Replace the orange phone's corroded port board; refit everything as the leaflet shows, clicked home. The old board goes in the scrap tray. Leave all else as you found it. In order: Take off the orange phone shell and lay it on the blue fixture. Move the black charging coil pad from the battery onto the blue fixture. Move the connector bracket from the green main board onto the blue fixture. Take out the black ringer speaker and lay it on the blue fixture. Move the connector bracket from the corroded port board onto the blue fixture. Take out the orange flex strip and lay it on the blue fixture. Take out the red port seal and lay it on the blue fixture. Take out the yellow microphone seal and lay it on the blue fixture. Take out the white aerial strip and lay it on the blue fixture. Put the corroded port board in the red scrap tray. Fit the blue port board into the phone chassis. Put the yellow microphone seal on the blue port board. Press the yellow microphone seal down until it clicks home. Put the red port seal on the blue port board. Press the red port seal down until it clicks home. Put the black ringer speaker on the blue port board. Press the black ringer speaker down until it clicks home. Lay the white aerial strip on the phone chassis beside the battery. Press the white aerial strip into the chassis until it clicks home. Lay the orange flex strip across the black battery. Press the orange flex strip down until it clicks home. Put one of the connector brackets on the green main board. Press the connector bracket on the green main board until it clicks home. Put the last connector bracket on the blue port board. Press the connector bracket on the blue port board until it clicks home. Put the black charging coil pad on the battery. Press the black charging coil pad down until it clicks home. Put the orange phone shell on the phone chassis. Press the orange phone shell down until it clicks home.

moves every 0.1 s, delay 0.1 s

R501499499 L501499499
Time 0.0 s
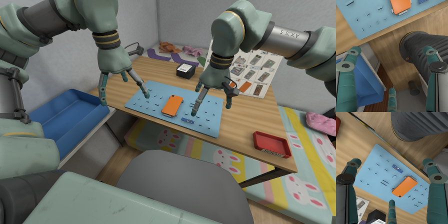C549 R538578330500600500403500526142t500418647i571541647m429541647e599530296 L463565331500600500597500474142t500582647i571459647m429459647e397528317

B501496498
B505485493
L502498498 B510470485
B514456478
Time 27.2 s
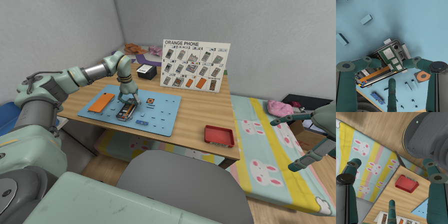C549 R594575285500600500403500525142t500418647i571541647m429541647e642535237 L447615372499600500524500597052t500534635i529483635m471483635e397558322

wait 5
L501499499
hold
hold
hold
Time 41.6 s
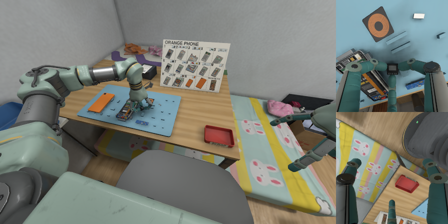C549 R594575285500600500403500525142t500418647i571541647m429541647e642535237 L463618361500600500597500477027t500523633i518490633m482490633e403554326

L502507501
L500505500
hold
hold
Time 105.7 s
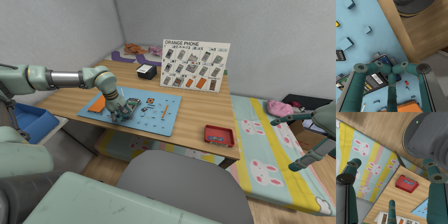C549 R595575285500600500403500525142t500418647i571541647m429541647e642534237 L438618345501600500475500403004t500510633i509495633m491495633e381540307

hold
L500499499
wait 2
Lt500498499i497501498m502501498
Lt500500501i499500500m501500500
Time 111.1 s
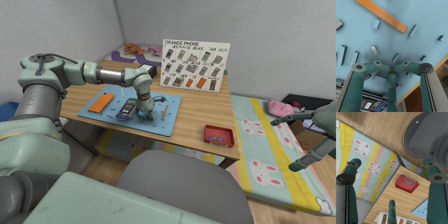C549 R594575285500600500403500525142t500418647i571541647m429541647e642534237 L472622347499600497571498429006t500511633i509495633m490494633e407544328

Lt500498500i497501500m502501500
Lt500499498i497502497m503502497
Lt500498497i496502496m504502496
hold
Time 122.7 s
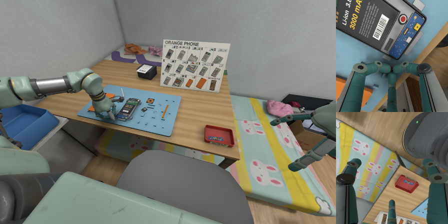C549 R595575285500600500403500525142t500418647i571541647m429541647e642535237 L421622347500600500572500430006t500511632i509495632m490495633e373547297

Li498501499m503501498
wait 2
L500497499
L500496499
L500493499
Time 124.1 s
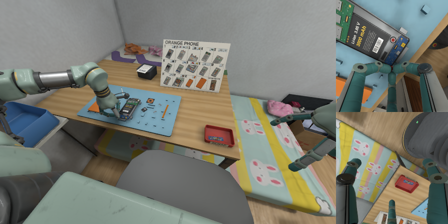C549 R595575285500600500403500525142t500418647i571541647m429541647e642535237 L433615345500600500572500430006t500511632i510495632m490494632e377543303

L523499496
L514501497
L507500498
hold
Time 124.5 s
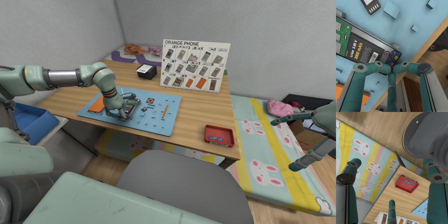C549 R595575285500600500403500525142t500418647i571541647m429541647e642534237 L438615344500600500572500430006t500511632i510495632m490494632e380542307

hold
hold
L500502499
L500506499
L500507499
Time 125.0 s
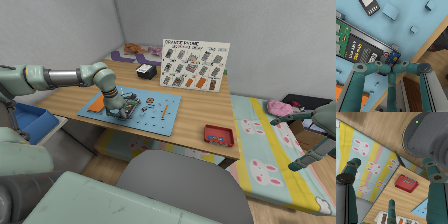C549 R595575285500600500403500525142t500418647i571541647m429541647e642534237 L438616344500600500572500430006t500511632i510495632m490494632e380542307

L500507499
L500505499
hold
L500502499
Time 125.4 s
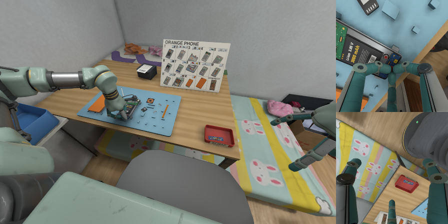C549 R595575285500600500403500525142t500418647i571541647m429541647e642534237 L438618344500600500572500430006t500511632i510495632m490494632e380543307

hold
Li499502499m503502497
hold
hold
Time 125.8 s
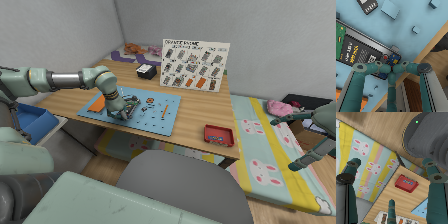C549 R595575285500600500403500525142t500418647i571541647m429541647e642534237 L438618344500600500572500430006t500511632i510495632m490495632e380543307

Lt500499500i499501500m501501499
Lt500499500i500499500m500500501
Lt500502500i501499500m499499500
Lt500503500i503498500m497498500
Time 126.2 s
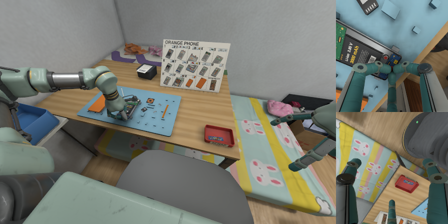C549 R595575285500600500403500525142t500418647i571541647m429541647e642534237 L438618344500600500572500430007t500511632i510494632m490494633e380543307

Lt500505500i504498500m496498500
Lm496498500
Li504498501
Lt500501500
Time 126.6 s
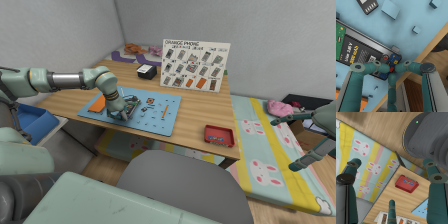C549 R595575285500600500403500525142t500418647i571541647m429541647e642534237 L438618344500600500572500430016t500516632i514492632m486492632e380543307

Lm499499500
hold
L500498499
L500496499
L500494499
L500491499
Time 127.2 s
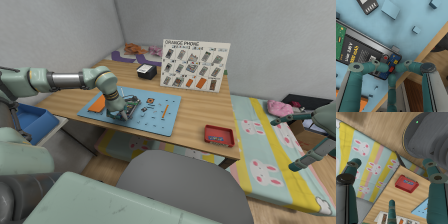C549 R595575285500600500403500525142t500418647i571541647m429541647e642534237 L438618344500600500572500430018t500516632i515492632m485491632e380543307

L500491499
hold
hold
hold
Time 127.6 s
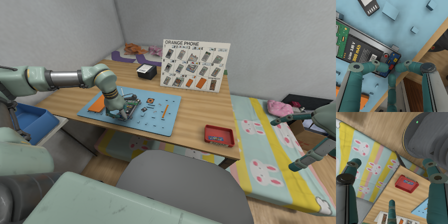C549 R595575285500600500403500525142t500418647i571541647m429541647e642534237 L438616344500600500572500430018t500516632i515492632m485491632e380542307

hold
L500499500t500496500i497502500m503502500
Lt500495500i496502500m504502500
L500500501i496502500m504502500
Lt500496500i496502500m504502500
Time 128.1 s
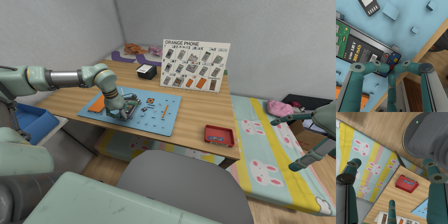C549 R595575285500600500403500525142t500418647i571541647m429541647e642534237 L438616344500600500572500430010t500512632i512493633m488493632e380542307

L500501501t500496500i496502500m504502500
L500501500t500496500i496503500m504503500
L500501500t500496500i496503500m504503500
L500501499t500496500i496503500m504503500
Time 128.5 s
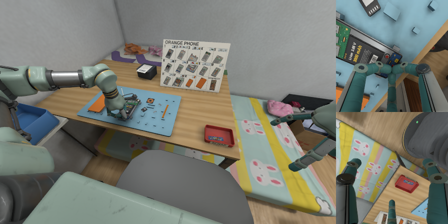C549 R595575285500600500403500525142t500418647i571541647m429541647e642534237 L438617345500600500572500430000t500508633i507496633m493496633e381543307

L500502499t500499500i499501499m501501499
L500504499t500497498i496502497m504502497
L500506499t500497498
L500506499
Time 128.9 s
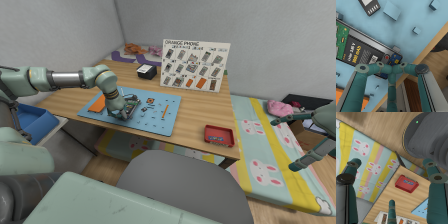C549 R595575285500600500403500525142t500418647i571541647m429541647e642534237 L438618345500600500572500430000t500507632i507496633m493496633e381543307

L500508499t500495497i493504495m507504495
L499509499t500493495i490506492m510506493
L499509499t500493496
hold
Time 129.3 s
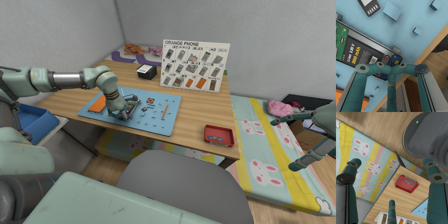C549 R595575286500600500403500525142t500418647i571541647m429541647e642535238 L438618345500600500572500430000t500506631i506495632m494496631e381543308

L499504499
L499500499
L499495499
L499491499
L499491498
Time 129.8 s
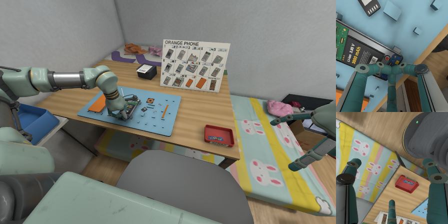C549 R595575286500600500403500525142t500418647i571541647m429541647e642534238 L438618345500600500572500430000t500506632i506496632m494496632e381543308

L500492498t500495497i492505494m508505495
Lt500494496i491506493m509505494
Li490506493m509506494
hold
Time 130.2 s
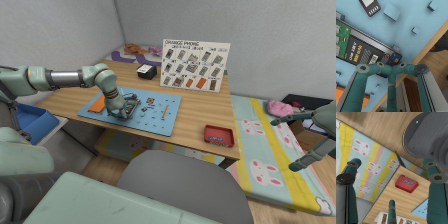C549 R595575285500600500403500525142t500418647i571541647m429541647e642534237 L438616345500600500572500430000t500506632i506496633m494496632e381542307

hold
L502497501500499500500t500496497i493504494m507504495
L504495502500497500500t500505499i502499497m498499498
L509494505500494500500t500515500i512493499m487492500
L515494509500491500500t500519502i516491500m484490501
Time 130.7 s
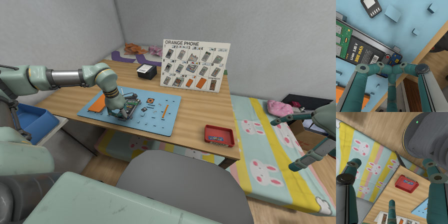C549 R595575285500600500403500525142t500418647i571541647m429541647e642534237 L439615346500600500573500432004t500511631i509495631m492495631e381542308

L525495515500486500500t500515502
L535496522500480500500t500506500i507496501m493496501
L546498529501474500500t500501499
L552500533501470500500
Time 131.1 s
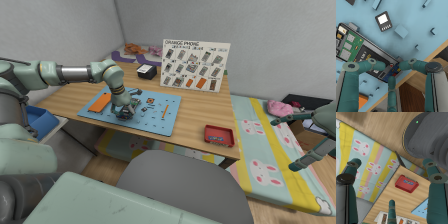C549 R595575285500600500403500525142t500418647i571541647m429541647e642534237 L448614351500600500584500446034t500525633i521488632m479487633e389541316

L549502531501471500500
L542503526500476500500
L530504518500482500500
L521505512501488500500
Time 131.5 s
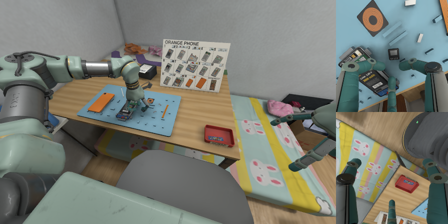C549 R594575285500600500403500525142t500418647i571541647m429541647e642534237 L461615360500600499595500470034t500525632i521488632m479487633e402542325

L512503507501493499500
hold
L502500501
hold
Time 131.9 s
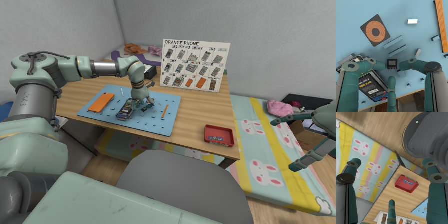C549 R594575285500600500403500525142t500418647i571541647m429541647e642534237 L464616362500600500597500476033t500525632i521488632m479487633e405543327

hold
L500505499
L499510498
L499513498
L499511499
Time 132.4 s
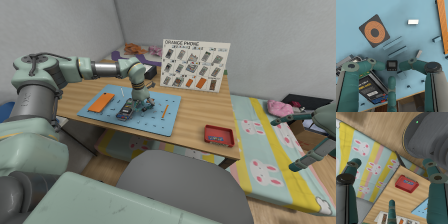C549 R594575285500600500403500525142t500418647i571541647m429541647e642534237 L464619362500600500597500476033t500525632i521488632m479487633e405545327

L500508499
L500506499
hold
hold
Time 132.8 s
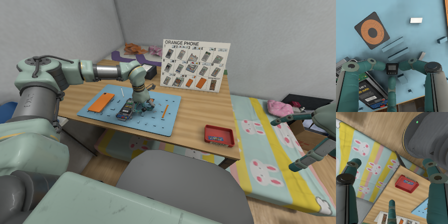C549 R595575285500600500403500525142t500418647i571541647m429541647e642534237 L464621362500600500597500476033t500525632i521488632m479487633e405546327

hold
hold
Lt500495500i496502500m504502500
Lt500494500m504503500
Li496502500m504503500
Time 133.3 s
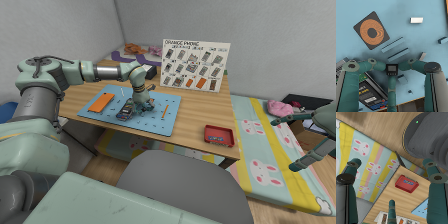C549 R594575285500600500403500525142t500418647i571541647m429541647e642534237 L465622362500600500597500476028t500522633i519489633m481489633e405546327

Lt500501500i500501500m504503500
L499499499t500500499i498502499m502501499
Lt500498498i495503497m504502497
Li496502498m502501498
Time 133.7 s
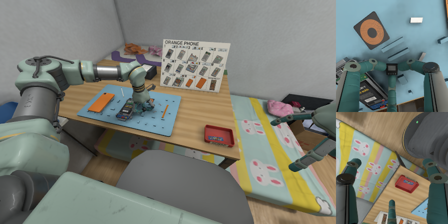C549 R594575285500600500403500525142t500418647i571541647m429541647e642534237 L464621362500600500597500476027t500522633i519489633m482490633e405546327

hold
hold
L499497499
L499495499
L499492499
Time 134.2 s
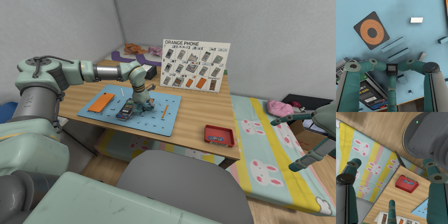C549 R594575285500600500403500525142t500418647i571541647m429541647e642534237 L464621362500600500597500476027t500522633i519489633m483490632e405546327

L498490498500499500500i496503497
L492488496500496500500
L483487492500492500500
L469487487500485500500
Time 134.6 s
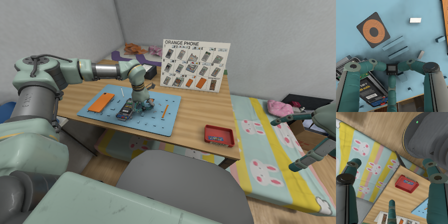C549 R595575285500600500403500525142t500418647i571541647m429541647e642534237 L463619361500600500597500478027t500522633i519489633m482490632e403544326

L455487481500479500500
L443489477500473500500
L437491474500470501500
L441494476500472501500t500497498m503502499
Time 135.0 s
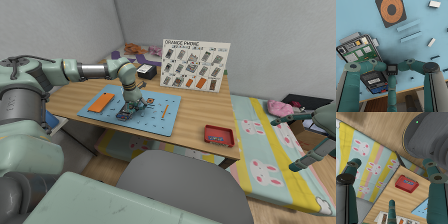C549 R594575285500600500403500525142t500418647i571541647m429541647e642534237 L451615356500600500600500498027t500522633i519489633m482490632e390544317

L451497479499477501500
L464499484499483500500i495504497
L475501488499488500500
L485501493
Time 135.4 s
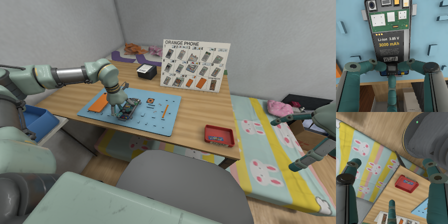C549 R595575285500600500403500525142t500418647i571541647m429541647e642534237 L436615350500600500597500524027t500522633i519489633m482490633e380545307

L492500496500496500500
hold
hold
hold
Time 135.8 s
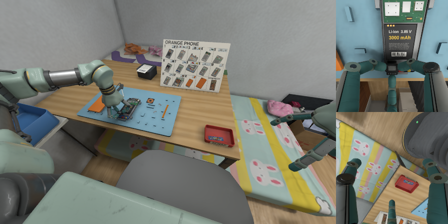C549 R595575285500600500403500525142t500418647i571541647m429541647e642534237 L434615349500600500596500527027t500522633i519489633m482490633e379546306

L500502499e503497503
L500505499500501500500
L500507499
L500506499
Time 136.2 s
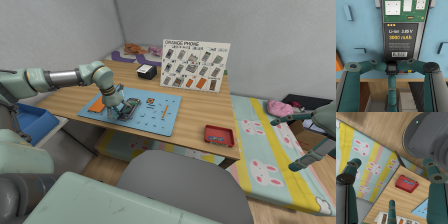C549 R595575285500600500403500525142t500418647i571541647m429541647e642534237 L434617349500600500596500527027t500522633i519489633m482490633e379546306

L500505499
L500503499
hold
hold
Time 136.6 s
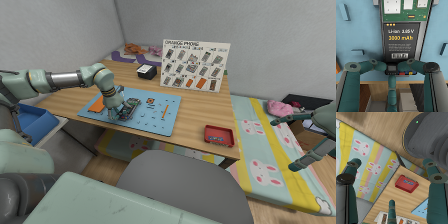C549 R595575285500600500403500525142t500418647i571541647m429541647e642535237 L434618349500600500596500526027t500522633i519489633m483490633e379546306

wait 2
Li497503498m502501499
Lt500499499i499501499m501500499
Lt500501500i501500500m499500500
Lt500502500i502499500m498499500
